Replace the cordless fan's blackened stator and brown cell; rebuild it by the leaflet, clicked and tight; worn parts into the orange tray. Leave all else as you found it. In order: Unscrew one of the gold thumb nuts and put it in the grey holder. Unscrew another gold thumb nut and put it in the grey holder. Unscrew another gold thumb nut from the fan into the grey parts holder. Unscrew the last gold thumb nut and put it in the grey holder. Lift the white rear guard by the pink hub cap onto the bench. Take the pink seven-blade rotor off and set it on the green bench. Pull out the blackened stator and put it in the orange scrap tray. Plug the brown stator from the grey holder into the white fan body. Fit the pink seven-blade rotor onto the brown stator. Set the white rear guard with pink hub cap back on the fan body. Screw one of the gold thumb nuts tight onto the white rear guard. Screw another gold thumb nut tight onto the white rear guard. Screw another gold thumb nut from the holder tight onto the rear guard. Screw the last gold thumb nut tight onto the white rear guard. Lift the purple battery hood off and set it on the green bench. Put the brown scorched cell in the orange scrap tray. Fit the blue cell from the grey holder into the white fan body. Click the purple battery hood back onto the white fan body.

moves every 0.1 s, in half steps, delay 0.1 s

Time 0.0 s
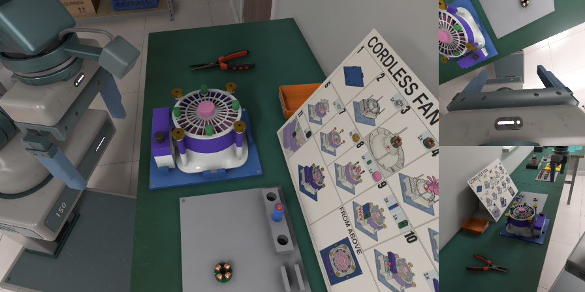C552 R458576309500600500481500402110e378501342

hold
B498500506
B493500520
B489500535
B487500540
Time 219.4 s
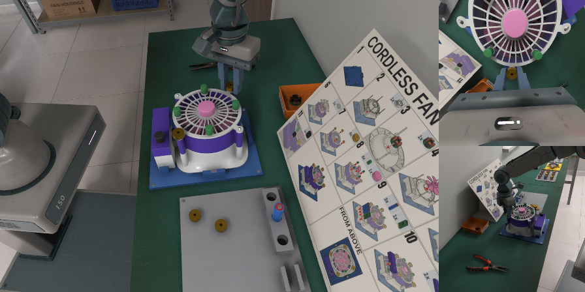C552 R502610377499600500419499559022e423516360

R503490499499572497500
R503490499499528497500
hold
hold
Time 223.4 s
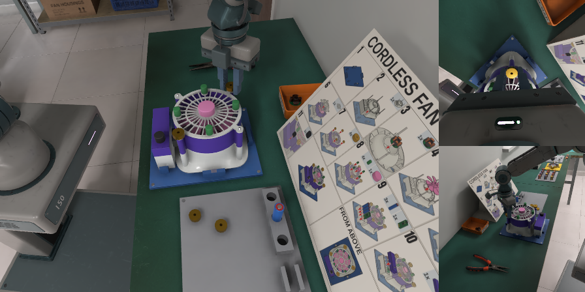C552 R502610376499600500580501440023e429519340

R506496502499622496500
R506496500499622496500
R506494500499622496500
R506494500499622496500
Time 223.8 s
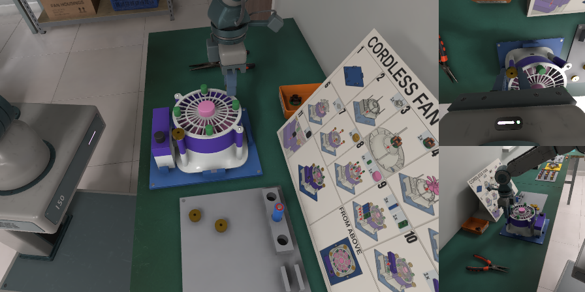C552 R501610377499600500503500400023e426517347

R506494500499622497500
R505494498499622497500
R505494498499622497500
R505494498499622496500e492498516
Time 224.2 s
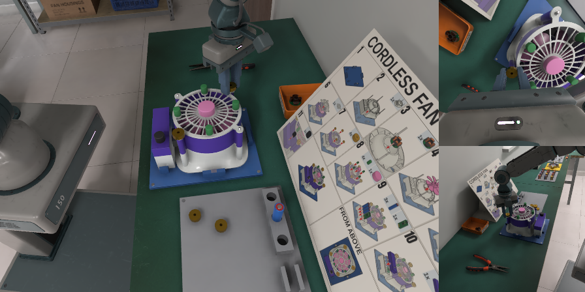C552 R502610377499600500424499435023e425516352

R503492497499622496500
R503492497501622496500
R503492497501622498500
R501492496499622497500
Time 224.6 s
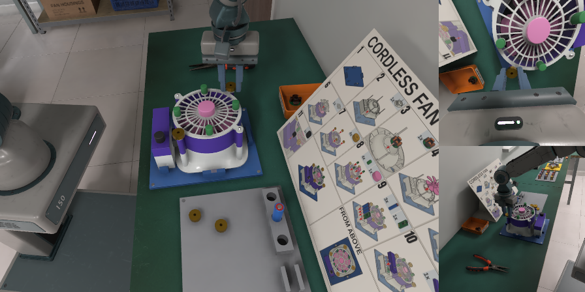C552 R502610377499600501402499518023e424516356

R501492496499622497500
R501492498499614497500
R501492498499572497500
R501492498500528500500
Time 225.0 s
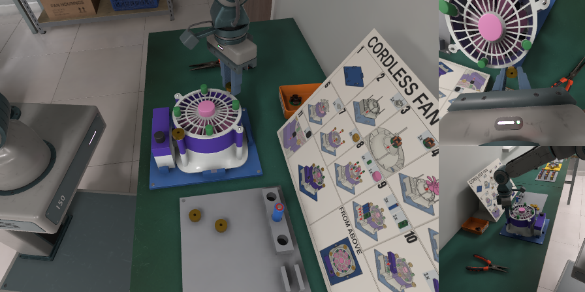C552 R502610377500600500451499587023e422516362

R499492497500504500500
hold
R499492497500492500510
R499492497500450500508
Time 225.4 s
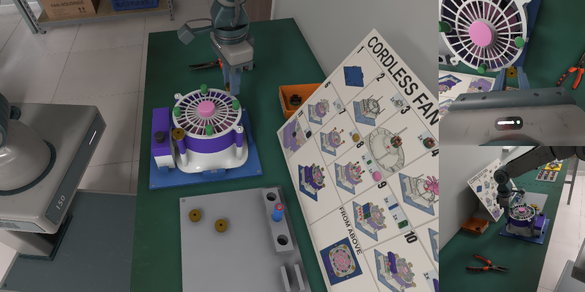C552 R502610377500600500462500592023e422516362

R498496499500404500500
R500504500497382501500
R500502500497378501500
R500502500499378502500
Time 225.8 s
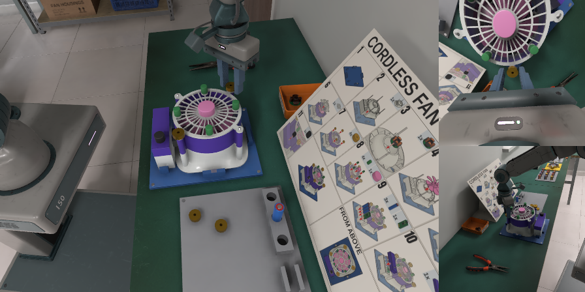C552 R502609376500600500418500557031e423516359

R500502500499378502500
R500502500499378502500
R498500499499378502500e509500469
R498500499499380502500
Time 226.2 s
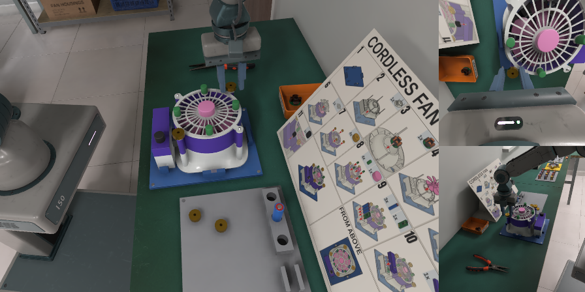C552 R502609377500600500404500471031e424516355

R501500498499380502500
R499500502499378502500
R500500500501378503500
R500502500501378503500
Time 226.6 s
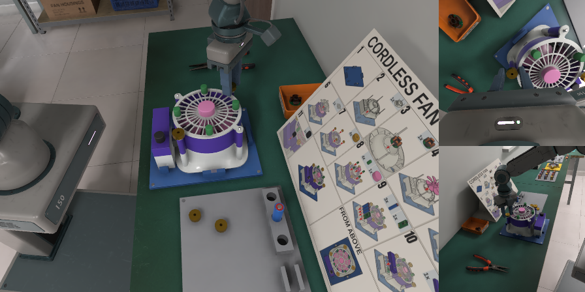C552 R502609377500600500462500407031e426516349

R501502498500378500500
R500500500500378500500
R500500500499378502500
R500502500499380502500e514512467
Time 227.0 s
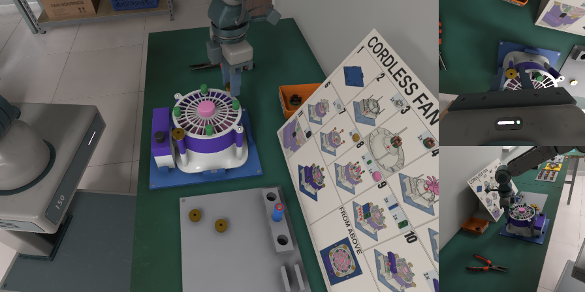C552 R502609377500600500549500413031e427517344

R500502500499380502500
R499500497499378502500
R500500500499378502500
R500502500499378502500
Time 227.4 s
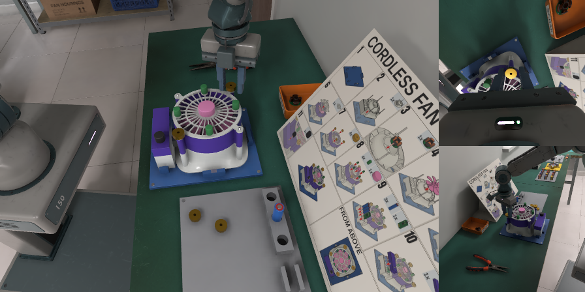C552 R502609377500600500599500483031e430520337

R500502500501378503500
R500502500501378503500e516520461
R501502498499382502500
R501502498500392500500
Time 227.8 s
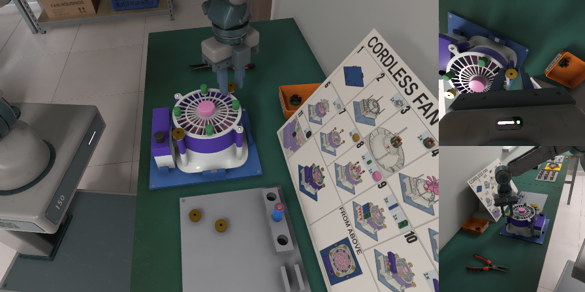C552 R502609377500600500575500566031e433523330

R500502500500410500500
R500502500500446500500
R500502500500488500469
R500502500500546500500
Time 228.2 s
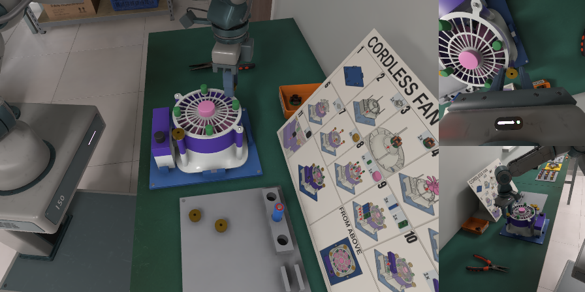C552 R502609377500600500521500598031e435526325

R500502500501596498500
R500500500501620498500
R500500500501624498500e486482529
R500500500501622498500
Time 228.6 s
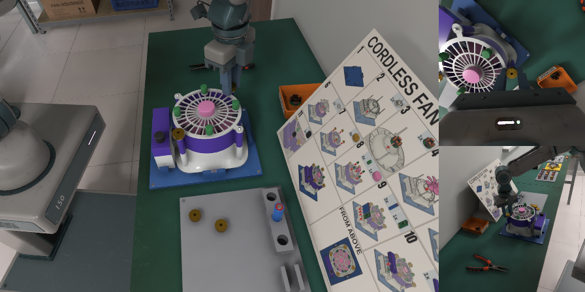C552 R502609377500600500569500572022e433523330

R502500501499622497500
R502498501499622497500
R502498501499622497500
R502498501499622496500
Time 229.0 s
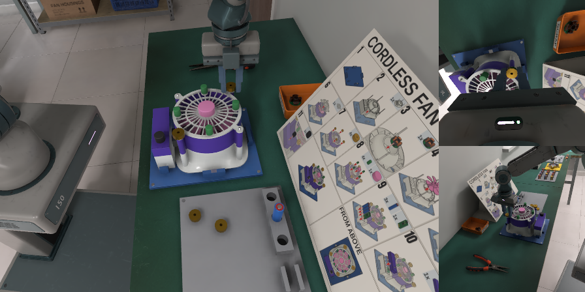C552 R502610376499600500600501491022e430520336

R504498501499622496500
R504496499499622496500
R504496499499622497500
R504496499499622497500
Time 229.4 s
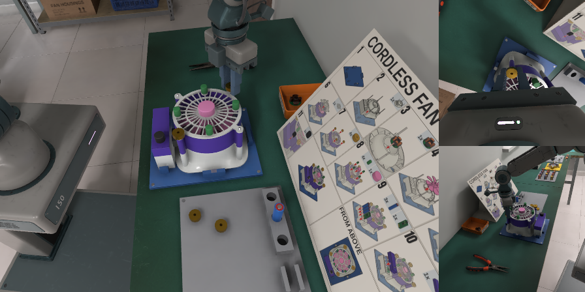C552 R502610377499600500555501417022e428518343

R504496499499622496500
R504496499499622496500
R504496499499622497500
R504496499501622498500
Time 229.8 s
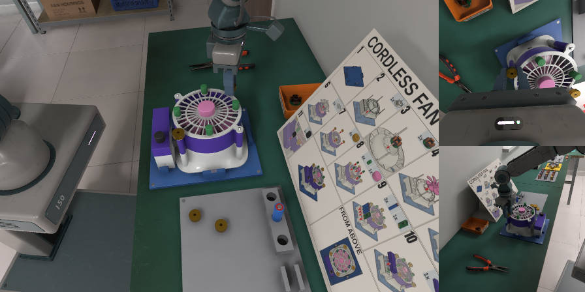C552 R502610377499600500470500405022e426517349

R504494499499622497500
R503494499499622497500e491496518
R503494499499622497500
R503494499499622497500
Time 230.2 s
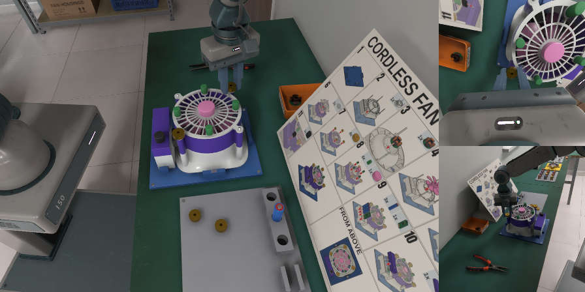C552 R502610377499600500407499464022e425516354

R503494499499622496500
R503494499499622496500
R503494499499620497500
R503494499501608498500
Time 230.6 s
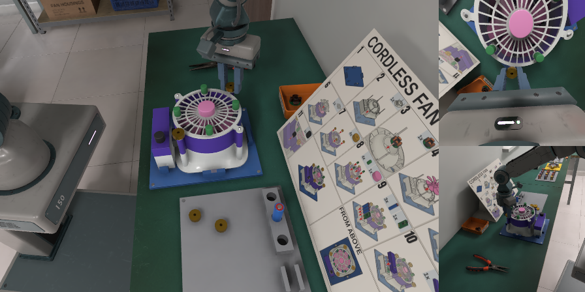C552 R502610377499600500414499550022e423516359

R503494499499590497500
R503492499499554497500
hold
hold
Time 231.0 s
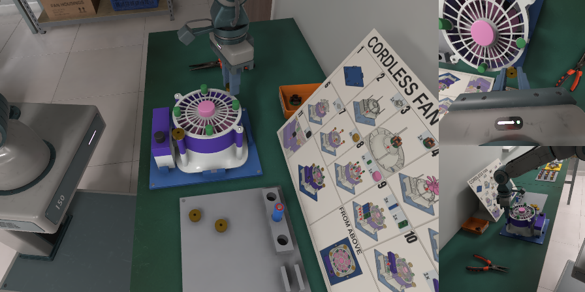C552 R502610377499600500460500592022e422516363

R501494498501500498500
hold
hold
R501494498500450500510
R501494498500400500509
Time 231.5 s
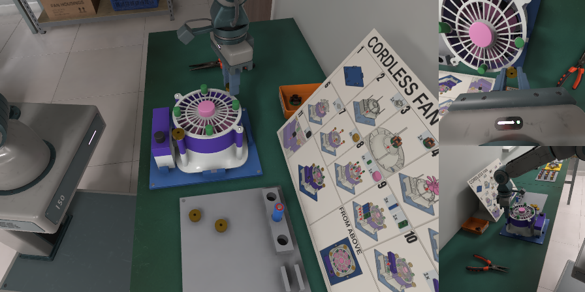C552 R502610377500600500459500591022e422516363

R500496500500378500500
R499502502497378501500
R500502500497378501500
R499502497499378502500e507502468
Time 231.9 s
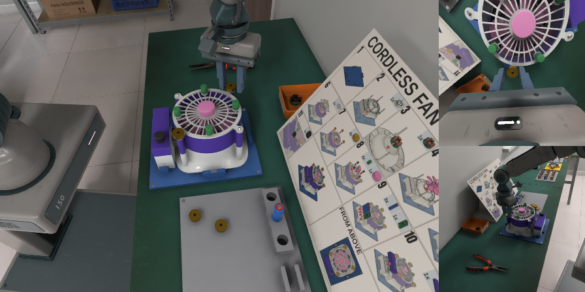C552 R502609377500600499404500527031e423516358

R498502499501378503500
R500500500499378502500
R500500500500378500500
R500500500499380502500
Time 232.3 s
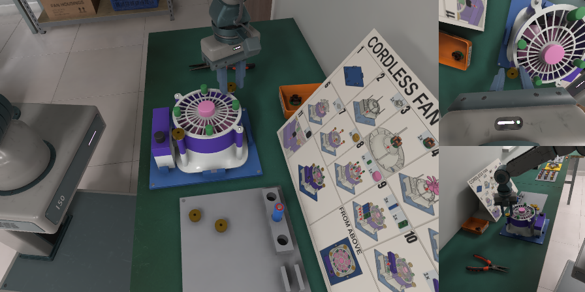C552 R502609377500600500419500441031e425516353

R501500498499380502500
R500502500499378502500
R498502499499378502500
R500500500499378502500
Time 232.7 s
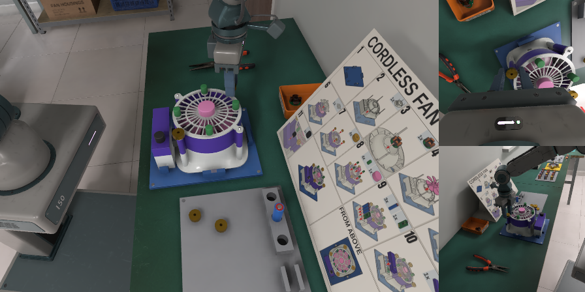C552 R502610376500600500495500400031e426517348

R500500500499378502500e512508466
R501502498499378502500
R501502498499380502500
R499502502501380503500
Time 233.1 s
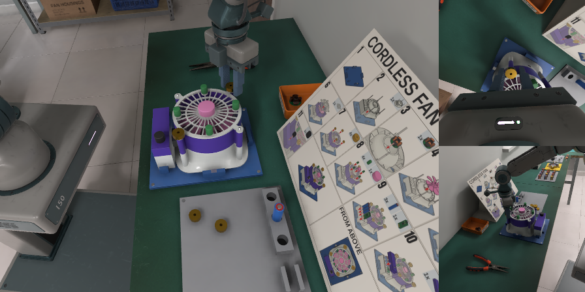C552 R502610376500600500575500433031e428518342

R500500500501378503500
R501500498499378502500
R500502494499378502500
R498502499499378502500
